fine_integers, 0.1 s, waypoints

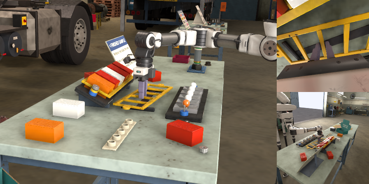R 750 124 28, 0 -1 -100, -16 -99 1, 19. Base. Camera 464 1582 427, 20 -95 -25, -98 -21 4
75022,12355,2766,31264,-2504,-19,1942,0,0,0

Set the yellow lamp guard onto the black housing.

75007,12353,2801,31265,-2505,-27,777,35,14,-7
